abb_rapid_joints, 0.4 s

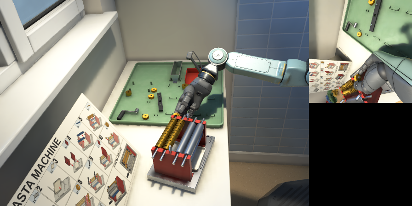R joints -32 9 89 53 -76 75, 404 471 113, -50 87 -1, 41 23 -88, 15, tips 20 32 149, 20 79 151, 8 54 76, -14 51 68. Torso joints 689. Base. Camera -211 913 720, 70 -40 -59, -56 -82 -11
MoveAbsJ [-32.3,8.8,88.9,53.5,-76.3,74.9], vmax, fine, tool0;
g_MoveTo 15.4;
Set_thumb [19.8,32.3,148.9];
Set_index [20.3,79.2,150.6];
Set_middle [8.1,54.3,75.8];
Set_ring [-13.5,51.2,68.1];
Set_torso [689.0];
Set_base [0.0,0.0,0.0];

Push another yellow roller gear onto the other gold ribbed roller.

MoveAbsJ [-27.9,11.6,88.5,48.9,-82.2,72.1], vmax, fine, tool0;
g_MoveTo 14.9;
Set_thumb [19.8,31.4,148.9];
Set_index [20.1,79.7,150.2];
Set_middle [8.2,52.7,86.7];
Set_ring [-13.5,48.8,78.5];
